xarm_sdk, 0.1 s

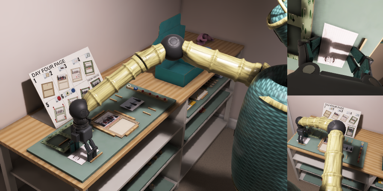R 776 278 25, 0 0 -100, -100 1 0, 90. Camera -69 1143 1044, 45 -73 -52, -84 -54 3
arm.set_servo_cartesian([775.8, 277.9, 25.0, 179.8, 0.0, -90.8])
arm.set_gripper_position(685)

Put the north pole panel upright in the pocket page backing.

arm.set_servo_cartesian([776.0, 277.8, 24.4, 179.8, 0.0, -90.8])
arm.set_gripper_position(586)
